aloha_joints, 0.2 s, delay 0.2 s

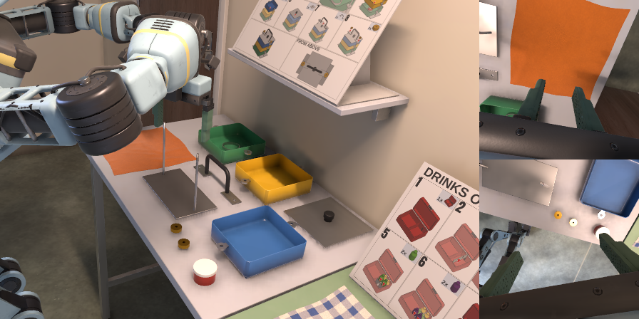R joints 151 62 -105 110 109 -98 17, 447 -331 279, 1 1 -100, 50 -87 0, 110. L joints 122 24 -89 85 -86 94 -118, 551 102 179, 0 0 -100, 0 100 0, 40. Torso joints 404. Base. Camera 39 -1158 711, 50 73 -48, 85 -52 9
[2.130, 0.414, -1.551, 1.489, -1.497, 1.634, -2.064, 0.36, 2.631, 1.086, -1.838, 1.917, 1.906, -1.712, 0.297, 1.00, 0.404, 0.000, 0.000, 0.000]

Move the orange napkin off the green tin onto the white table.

[2.132, 0.411, -1.551, 1.494, -1.496, 1.636, -2.057, 0.36, 2.634, 1.096, -1.838, 1.924, 1.906, -1.715, 0.295, 1.00, 0.404, 0.055, 0.046, 0.023]
